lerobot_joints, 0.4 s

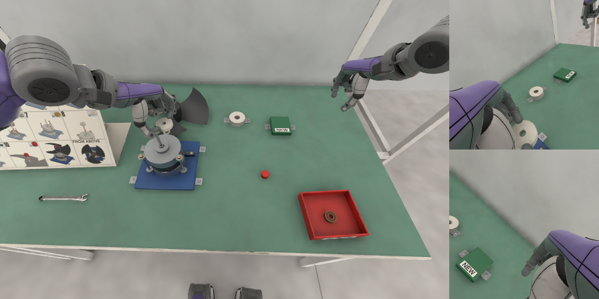R joints 86 64 -71 104 65 -60 29, 530 -268 202, 0 0 -100, 97 23 0, 22, tips 15 21 124, 15 73 126, 7 43 74, -10 40 66. L joints 94 75 -86 130 71 -48 44, 403 166 203, -9 -26 -96, -93 36 -1, 18, tips 17 -23 107, 18 -68 108, 6 -44 63, -11 -43 56. Torso joints 504. Base. Head 4 55. Camera 114 5 538, 57 4 -82, 8 -100 0
{"right_j1.pos": 86.1, "right_j2.pos": 64.1, "right_j3.pos": -70.8, "right_j4.pos": 104.0, "right_j5.pos": 65.2, "right_j6.pos": -60.5, "right_j7.pos": 29.1, "right_grip.pos": 23, "right_thumb_x.pos": 14.8, "right_thumb_y.pos": 20.7, "right_thumb_z.pos": 124.4, "right_index_x.pos": 15.1, "right_index_y.pos": 73.0, "right_index_z.pos": 125.7, "right_middle_x.pos": 6.7, "right_middle_y.pos": 43.3, "right_middle_z.pos": 73.9, "right_ring_x.pos": -9.8, "right_ring_y.pos": 39.9, "right_ring_z.pos": 65.8, "left_j1.pos": 93.5, "left_j2.pos": 74.8, "left_j3.pos": -85.7, "left_j4.pos": 129.7, "left_j5.pos": 70.7, "left_j6.pos": -47.9, "left_j7.pos": 44.4, "left_grip.pos": 19, "left_thumb_x.pos": 17.3, "left_thumb_y.pos": -23.0, "left_thumb_z.pos": 107.0, "left_index_x.pos": 17.6, "left_index_y.pos": -68.4, "left_index_z.pos": 108.2, "left_middle_x.pos": 6.4, "left_middle_y.pos": -44.5, "left_middle_z.pos": 62.7, "left_ring_x.pos": -10.7, "left_ring_y.pos": -42.8, "left_ring_z.pos": 55.9, "t1.pos": 504.4, "forward.pos": 0.0, "left.pos": 0.0, "turn_left.pos": 0.0, "pan.pos": 4.3, "tilt.pos": 55.1}

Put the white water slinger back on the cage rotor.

{"right_j1.pos": 86.1, "right_j2.pos": 64.1, "right_j3.pos": -70.9, "right_j4.pos": 103.9, "right_j5.pos": 65.2, "right_j6.pos": -60.5, "right_j7.pos": 29.1, "right_grip.pos": 23, "right_thumb_x.pos": 14.9, "right_thumb_y.pos": 20.5, "right_thumb_z.pos": 124.4, "right_index_x.pos": 15.1, "right_index_y.pos": 72.2, "right_index_z.pos": 125.7, "right_middle_x.pos": 6.6, "right_middle_y.pos": 44.0, "right_middle_z.pos": 73.3, "right_ring_x.pos": -9.8, "right_ring_y.pos": 39.9, "right_ring_z.pos": 65.9, "left_j1.pos": 91.7, "left_j2.pos": 81.2, "left_j3.pos": -84.9, "left_j4.pos": 122.5, "left_j5.pos": 79.4, "left_j6.pos": -44.2, "left_j7.pos": 31.5, "left_grip.pos": 3, "left_thumb_x.pos": 17.2, "left_thumb_y.pos": -27.4, "left_thumb_z.pos": 105.2, "left_index_x.pos": 18.3, "left_index_y.pos": -62.3, "left_index_z.pos": 106.3, "left_middle_x.pos": 6.4, "left_middle_y.pos": -44.5, "left_middle_z.pos": 62.6, "left_ring_x.pos": -10.7, "left_ring_y.pos": -42.8, "left_ring_z.pos": 55.8, "t1.pos": 504.4, "forward.pos": 0.0, "left.pos": -0.1, "turn_left.pos": 0.0, "pan.pos": 4.4, "tilt.pos": 55.1}
